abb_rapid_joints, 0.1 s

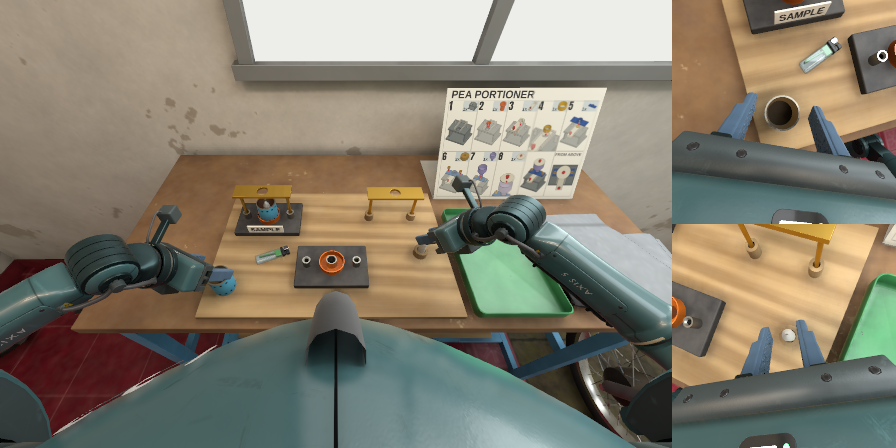R joints 18 49 -32 115 -133 65 8, 470 -210 89, 48 31 -82, 54 -84 -1, 31. L joints -1 64 -21 132 -137 62 23, 386 254 95, 49 -22 -85, -44 -90 -2, 65. Torso joints 441. Base. Head 0 50. Camera 106 0 565, 64 0 -77, 0 -100 0
T_ROB_R: MoveAbsJ [18.5,48.9,-31.9,115.5,-132.6,65.2,8.2], vmax, fine, tool0;
T_ROB_R: g_MoveTo 30.8;
T_ROB_L: MoveAbsJ [-1.5,63.9,-21.4,131.9,-137.2,62.1,22.8], vmax, fine, tool0;
T_ROB_L: g_MoveTo 65.3;
Set_torso [441.1];
Set_base [0.0,0.0,0.0];
Set_head [0.0,50.0];

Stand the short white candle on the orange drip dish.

T_ROB_R: MoveAbsJ [16.9,47.9,-32.8,112.7,-134.2,62.0,6.8], vmax, fine, tool0;
Set_base [-0.1,0.1,0.0];
Set_head [-0.1,49.9];
